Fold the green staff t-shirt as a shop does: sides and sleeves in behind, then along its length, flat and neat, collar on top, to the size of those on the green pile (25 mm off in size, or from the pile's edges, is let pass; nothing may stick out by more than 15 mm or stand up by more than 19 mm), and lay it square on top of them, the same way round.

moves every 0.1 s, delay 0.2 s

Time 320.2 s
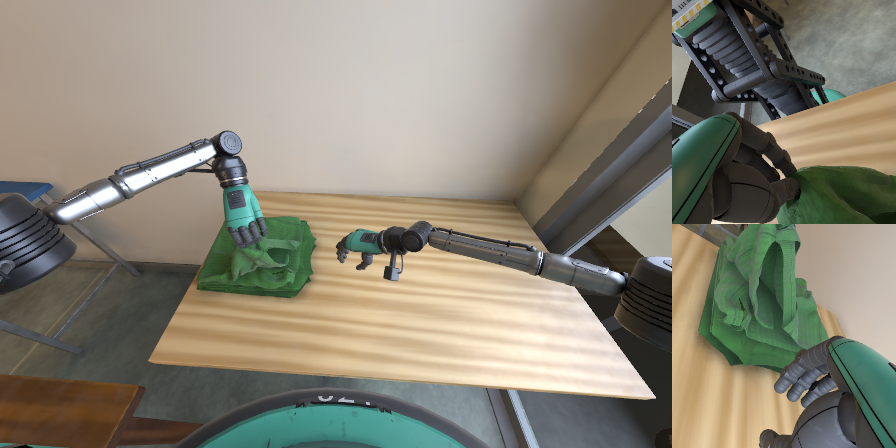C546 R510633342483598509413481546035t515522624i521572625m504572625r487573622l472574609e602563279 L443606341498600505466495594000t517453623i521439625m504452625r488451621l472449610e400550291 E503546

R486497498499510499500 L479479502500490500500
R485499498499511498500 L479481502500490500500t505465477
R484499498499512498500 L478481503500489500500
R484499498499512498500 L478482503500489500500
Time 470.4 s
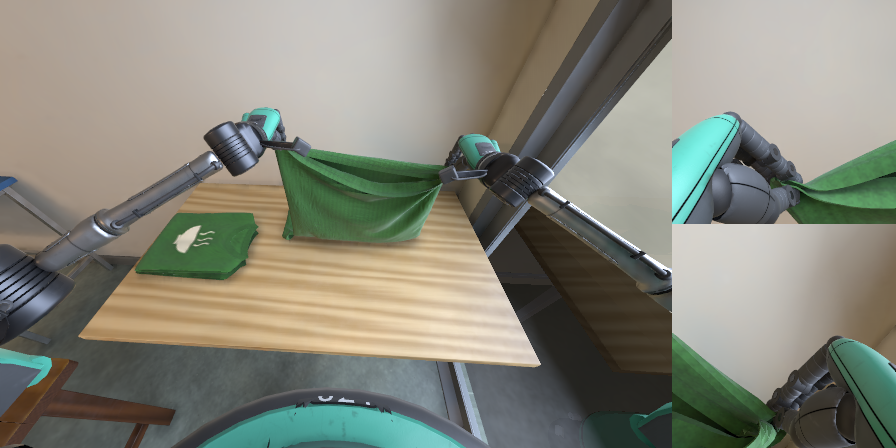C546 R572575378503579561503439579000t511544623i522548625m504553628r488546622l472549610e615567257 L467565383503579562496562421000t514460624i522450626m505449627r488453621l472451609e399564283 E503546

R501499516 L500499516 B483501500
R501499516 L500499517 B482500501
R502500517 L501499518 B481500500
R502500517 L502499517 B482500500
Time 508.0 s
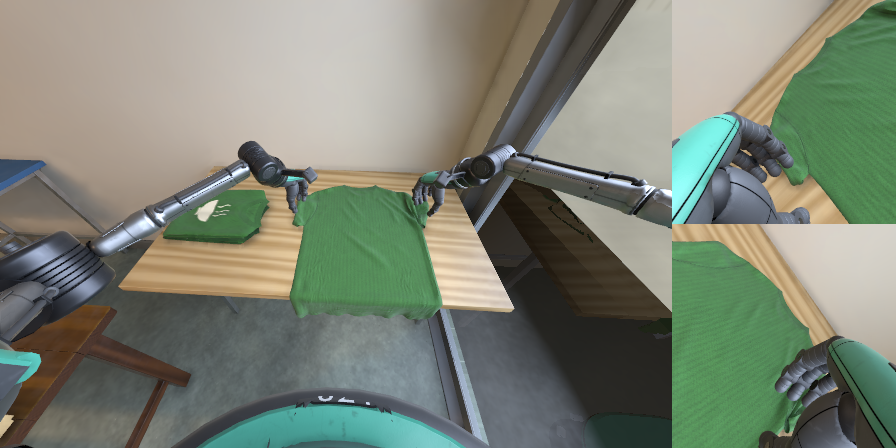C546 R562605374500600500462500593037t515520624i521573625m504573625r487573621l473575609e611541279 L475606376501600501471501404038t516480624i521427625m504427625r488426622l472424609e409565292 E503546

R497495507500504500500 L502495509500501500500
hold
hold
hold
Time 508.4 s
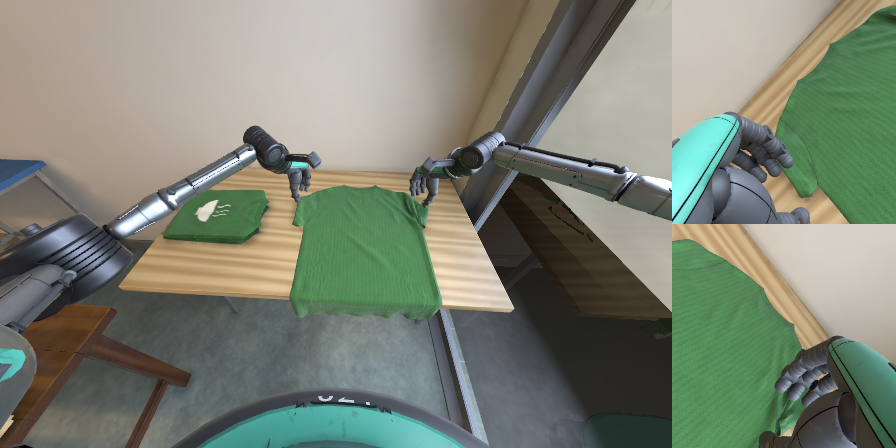C546 R561603378500600500470500596037t515520624i521573625m504573625r487573621l473575609e608540281 L476603382500600499469500405038t516480624i521427625m504427625r488426622l472424609e412562294 E503546

L500499500
hold
B501500500
B505499500
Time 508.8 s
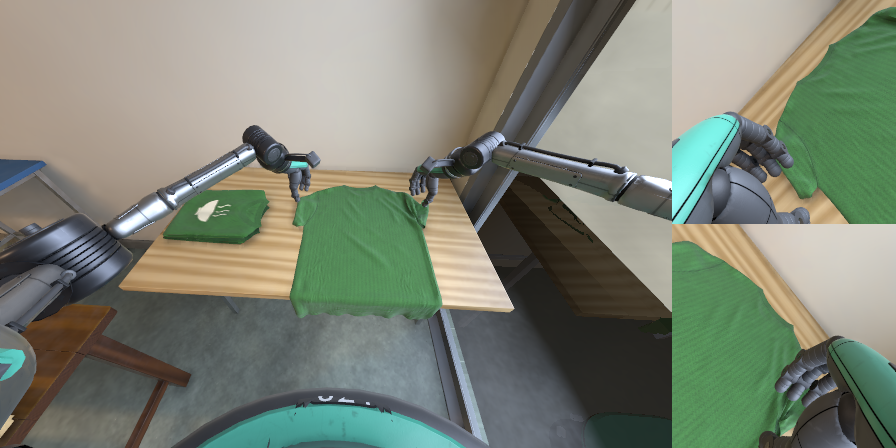C546 R560603378500600500470500595037t515520624i521573625m504573625r487573621l473575609e608541281 L476603382500600500469500405038t516480624i521427625m504427625r488426622l472424609e412562295 E503546

B512497500
B519496500
B524494500
B529493500
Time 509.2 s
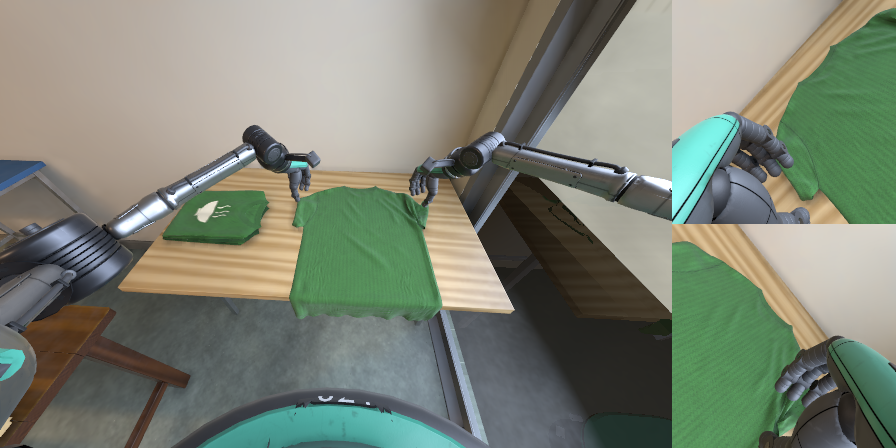C546 R561602378500600501470499595037t515520624i521573625m504573625r487573621l473575609e609541284 L476602382501600500469500405038t516480624i521427625m504427625r488426622l472424609e412562297 E503546

B533492500
B536492500
B538491500
B539491500
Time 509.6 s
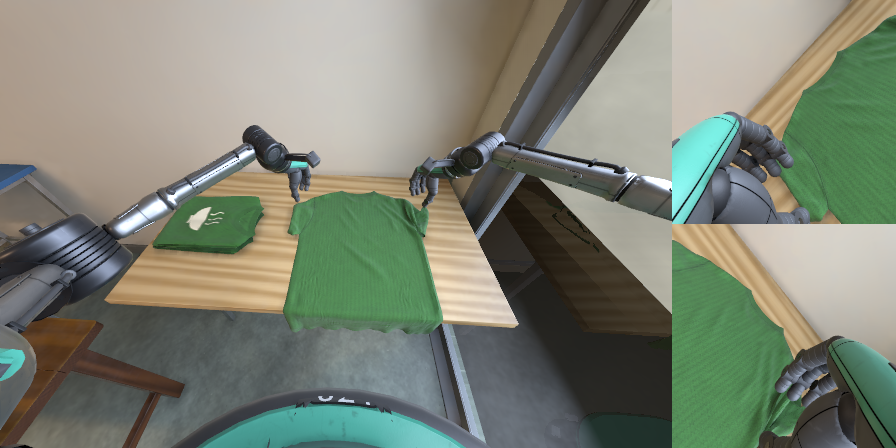C546 R560603378500600500470500595037t515520624i521573625m504573625r487573621l473575609e609541283 L476603382500600500469500405038t516480624i521427625m504427625r488426622l472424609e412562297 E503546

B540491499
B539491499
B537492500
B533493500
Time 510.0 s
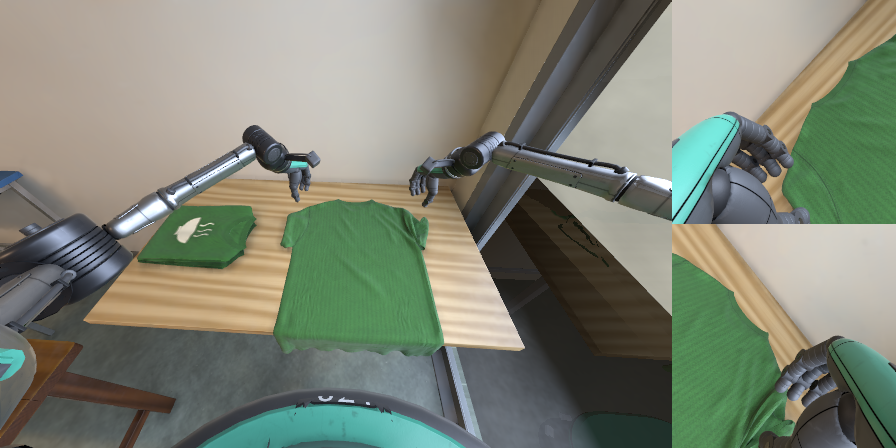C546 R560603378500600500470500595037t515520624i521573625m504573625r487573621l473575609e609541283 L476603382500600500469500405038t516480624i521427625m504427625r488426622l472424609e412562297 E503546

B529493500
B524494500
B519495500
B513497500
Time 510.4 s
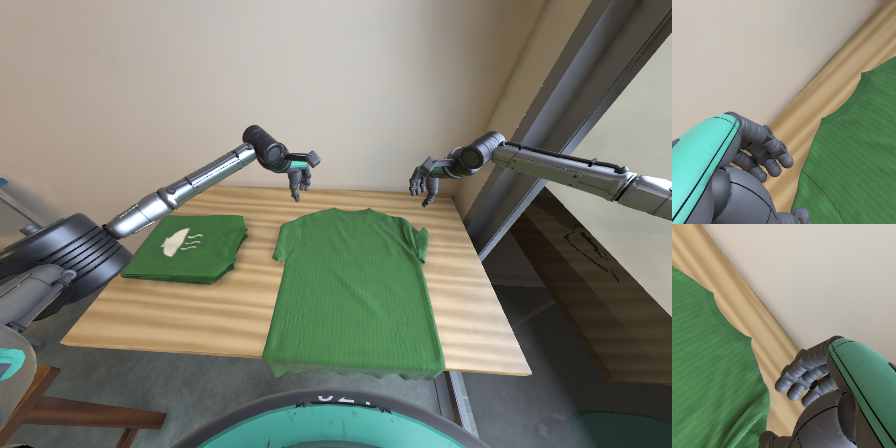C546 R561603378500600500470500595037t515520624i521573625m504573625r487573621l473575609e609540282 L476603382500600500469500405038t516480624i521427625m504427625r488426622l472424609e412562295 E503546

hold
hold
hold
hold
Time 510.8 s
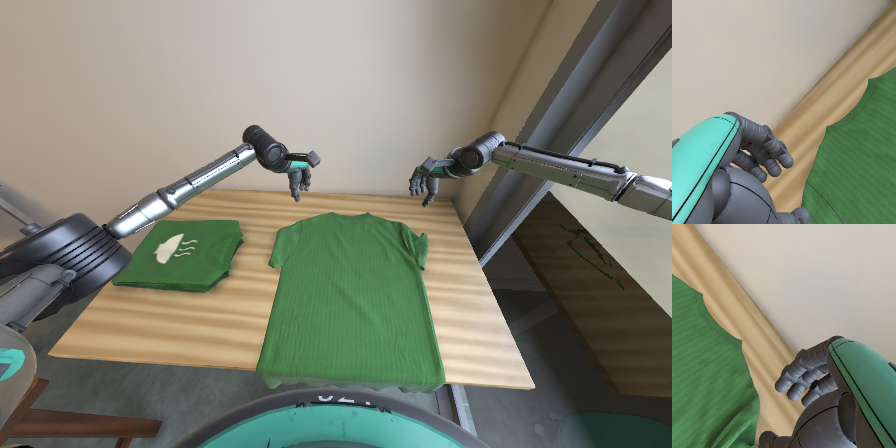C546 R560603377500600500470500595037t515520624i521573625m504573625r487573621l473575609e608540280 L476603382500600499469500405038t516480624i521427625m504427625r488426622l472424609e411562294 E503546

hold
hold
hold
hold
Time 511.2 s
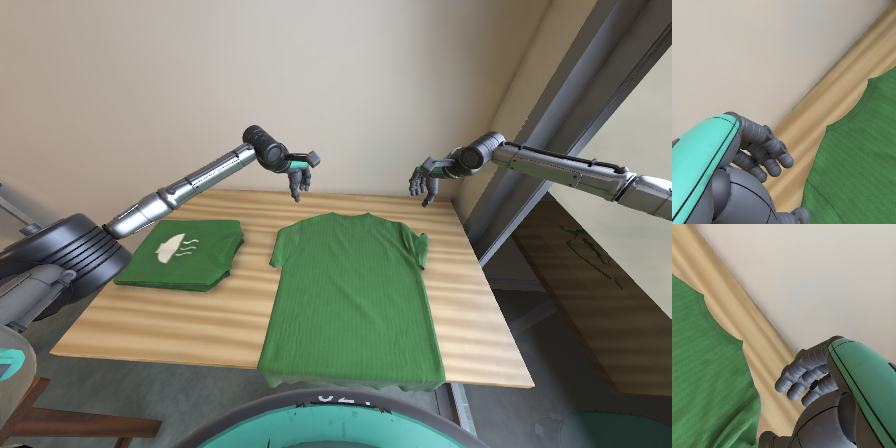C546 R560603378500600500470500595037t515520624i521573625m504573625r487573621l473575609e609541282 L476603382500600500469500405038t516480624i521427625m504427625r488426622l472424609e412562295 E503546

hold
hold
R500502499e500506500 L500502499
R500507500e500517499 L500507500e503513499
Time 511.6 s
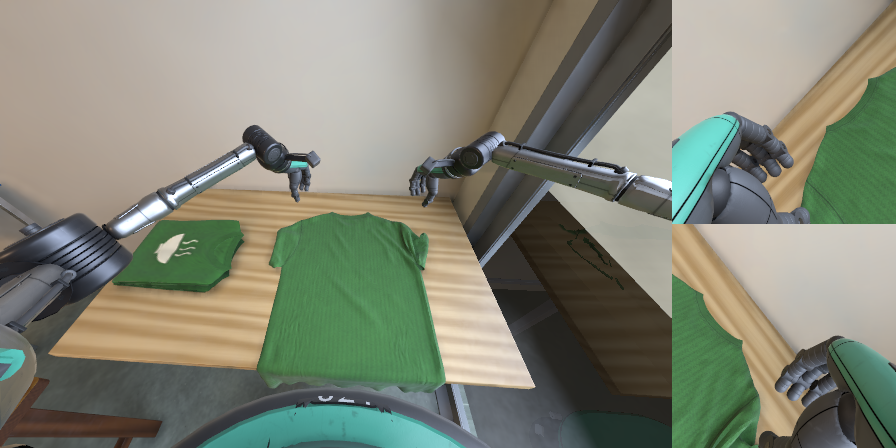C546 R561603378500600500470500595037t515520624i521573625m504573625r487573621l473575609e608541281 L476603382500600500469500405038t516480624i521427625m504427625r488426622l472424609e412562295 E503546

R500514500e501528498 L500514500e504524499
R500520500e501535499 L501520500e504531499
R500525500e501539499 L500525500e504534500
R500528500e500540499 L500529500e504535499
